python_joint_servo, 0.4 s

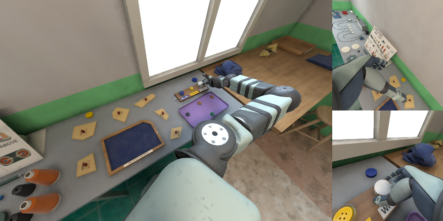R joints 79 117 77 92 20 14 -21, 310 -718 45, 61 6 -79, 9 -100 0, 36, tips 13 6 105, 12 73 105, 6 36 62, -8 34 55. L joints 166 29 70 91 79 -29 54, 467 123 506, 48 -68 -56, -56 -73 40, 81, tips 13 10 103, 18 -89 104, 3 -89 105, -11 -90 102. Torso joints 664. Base. Head -50 54. Camera 99 -58 587, 38 -45 -81, -77 -64 0
right.servo_j([1.383, 2.036, 1.347, 1.606, 0.341, 0.239, -0.361])
right.gripper.move(0.036)
right.move_thumb(0.013, 0.006, 0.105)
right.move_index(0.012, 0.073, 0.105)
right.move_middle(0.006, 0.036, 0.062)
right.move_ring(-0.008, 0.034, 0.055)
left.servo_j([2.894, 0.512, 1.217, 1.583, 1.383, -0.500, 0.934])
left.gripper.move(0.081)
left.move_thumb(0.013, 0.010, 0.103)
left.move_index(0.018, -0.089, 0.104)
left.move_middle(0.003, -0.089, 0.105)
left.move_ring(-0.011, -0.090, 0.102)
torso.move(0.664)
base.move(0.000, 0.000, 0.000)
head.move(-0.873, 0.942)

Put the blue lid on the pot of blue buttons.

right.servo_j([1.382, 1.956, 1.393, 1.454, 0.364, 0.115, -0.421])
right.move_ring(-0.008, 0.034, 0.056)
left.servo_j([2.893, 0.510, 1.217, 1.580, 1.383, -0.500, 0.934])
